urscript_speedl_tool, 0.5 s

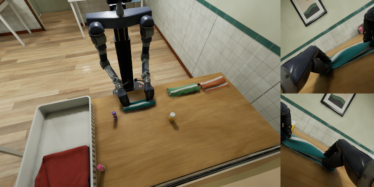R -110 897 558, 36 68 -64, 18 -73 -66, 2, tips 17 34 124, 22 52 126, 3 51 127, -13 48 122, -27 49 109. L 53 898 602, 2 68 -73, -18 72 67, 0, tips 17 -37 124, 22 -52 126, 3 -53 127, -13 -48 122, -27 -49 109. Base. Camera 1733, -1 80 59, 100 1 0

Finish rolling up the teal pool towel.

speedl(in_tool([0.001, -0.024, -0.004, 0.28, -0.02, 0.07]), a=5) # right
rq_move(146) # right
set_thumb([-0.009, -0.110, 0.032]) # right
set_index([0.006, 0.102, 0.022]) # right
set_middle([-0.004, 0.093, 0.013]) # right
set_ring([-0.002, 0.072, 0.004]) # right
set_little([-0.005, 0.068, 0.003]) # right
speedl(in_tool([0.003, 0.018, -0.004, -0.26, 0.02, -0.04]), a=5) # left
rq_move(154) # left
set_thumb([-0.008, 0.111, 0.031]) # left
set_index([0.007, -0.097, 0.021]) # left
set_middle([-0.003, -0.080, 0.013]) # left
set_ring([-0.004, -0.069, 0.004]) # left
set_little([-0.005, -0.069, 0.003]) # left
set_base([0.000, 0.000, 0.000])
